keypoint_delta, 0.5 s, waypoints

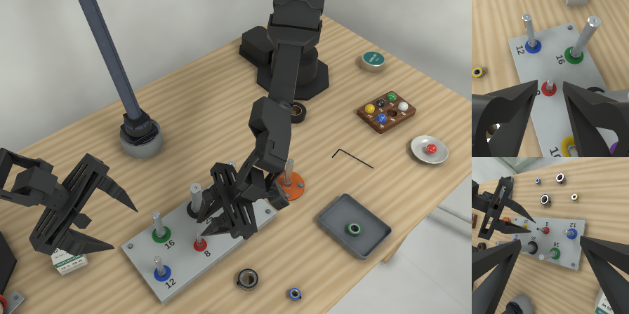R -187 590 325, 59 80 5, -54 44 -72, 66. L -59 712 391, -56 81 -16, -29 -1 96, 28. Camera 807, 0 79 62, 100 0 0

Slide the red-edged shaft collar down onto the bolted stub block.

R500500500500500500500500500 L535459510474477490474477491
